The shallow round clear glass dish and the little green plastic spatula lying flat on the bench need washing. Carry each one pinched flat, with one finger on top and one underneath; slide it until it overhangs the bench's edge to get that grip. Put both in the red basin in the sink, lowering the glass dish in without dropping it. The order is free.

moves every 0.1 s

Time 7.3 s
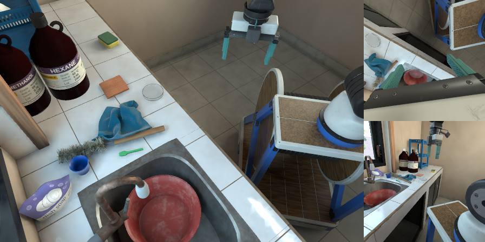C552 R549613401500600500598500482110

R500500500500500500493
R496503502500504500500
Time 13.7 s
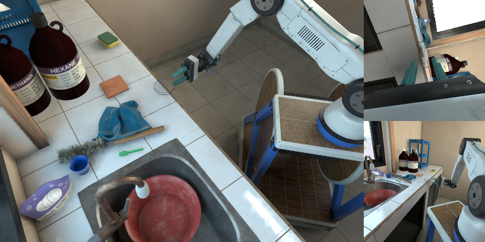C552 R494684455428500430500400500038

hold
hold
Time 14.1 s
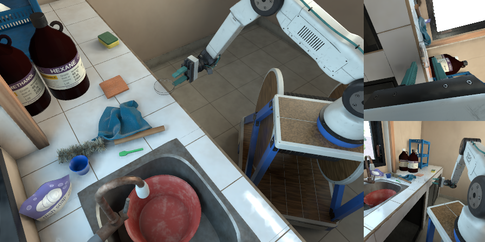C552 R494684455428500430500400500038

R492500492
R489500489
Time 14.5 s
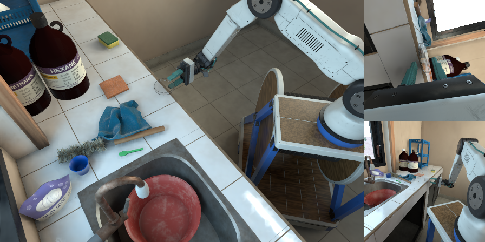C552 R489684450429500430500400500038

R492500492
R496499495
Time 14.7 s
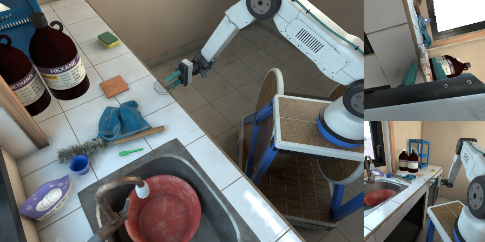C552 R487684449428500430500400500038

hold
R500500500
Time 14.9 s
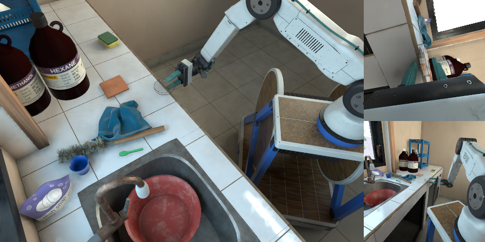C552 R487684449428500430500400500038

R500500500500500500473
hold
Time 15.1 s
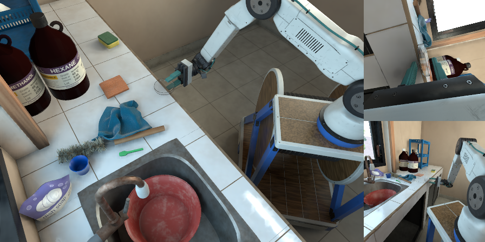C552 R487684449428500430500400500038

hold
hold
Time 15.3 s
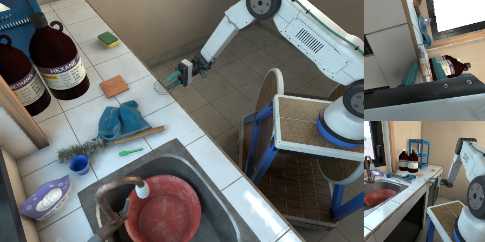C552 R487684449428500430500400500024

hold
hold
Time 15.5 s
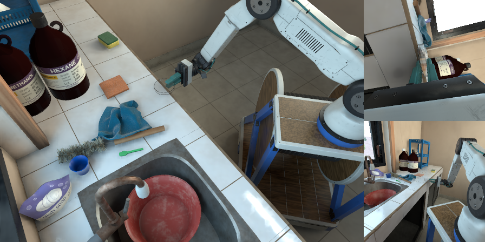C552 R487684449428500430500400500013

hold
hold
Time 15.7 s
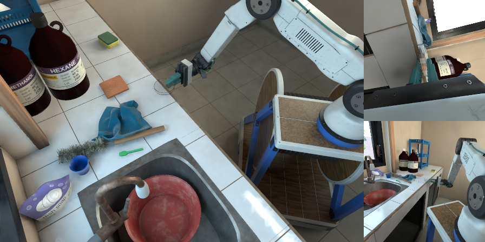C552 R487684449428500430500400500014

R500490498500499500497
R501481494501499499500
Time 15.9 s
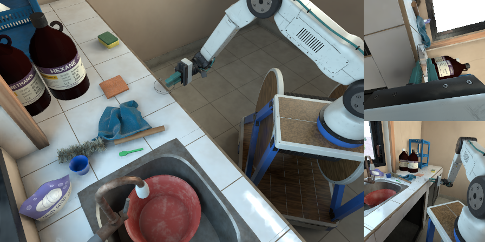C552 R487681448429500430500400500014

R502477478503496496500
R504477461505492493500
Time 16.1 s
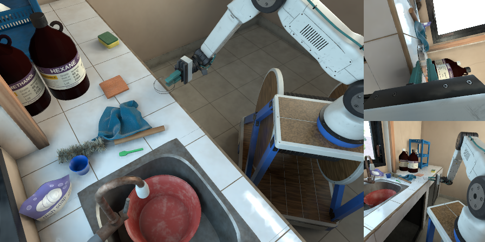C552 R488676442432505427496400497014

R504477451507490491500
R505479447508489491500
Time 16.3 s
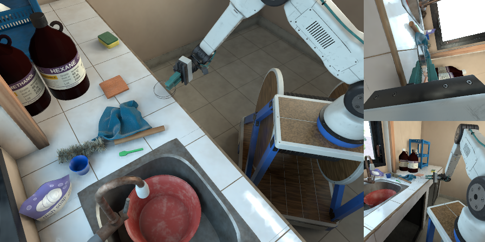C552 R489671430438514423489401490014

R504482444508488491500
R502485443508489491500
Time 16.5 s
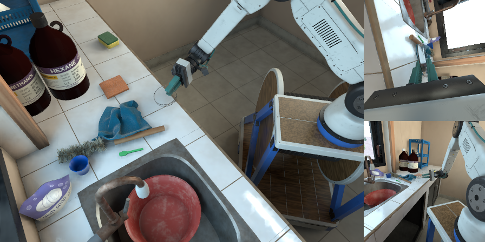C552 R490667418447523419484403483014

R500489442508490492500
R498492442508490493500
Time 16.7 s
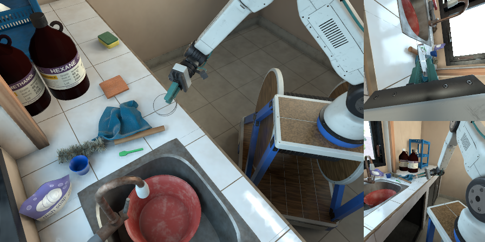C552 R489665405454531417480405475014

R496495443509491494500
R495498443509492495500
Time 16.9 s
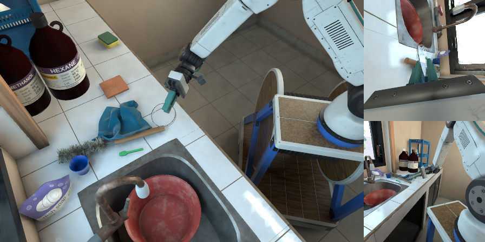C552 R488664392461539416477408467014

R493502443508492495500
R492505443508493496500
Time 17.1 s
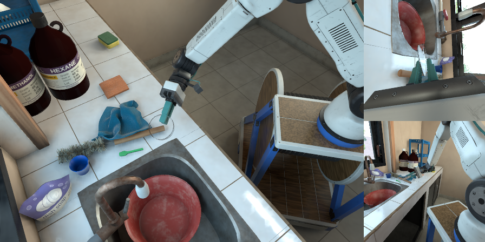C552 R487665379468546417476411460014

R493509443508493497500
R495513444509493497500
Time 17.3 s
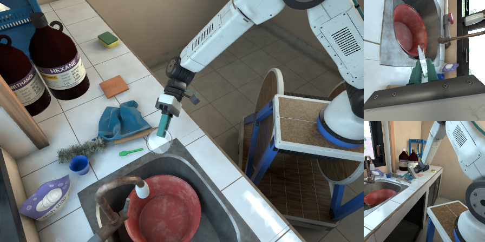C552 R485667366474552419477415453014

R497518445509493498500
R499522447509493498500
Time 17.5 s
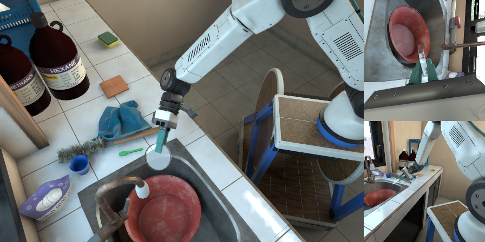C552 R485672354479558421478419446014

R501527449509493499500
R502529450509493500500
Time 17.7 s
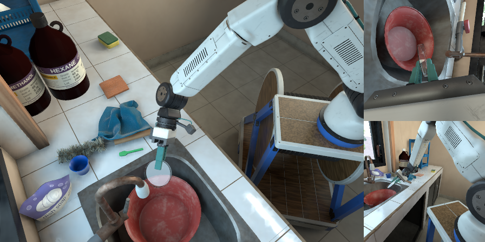C552 R485678343484564425481423439014

R504532452509494500500
R504534455509494500500
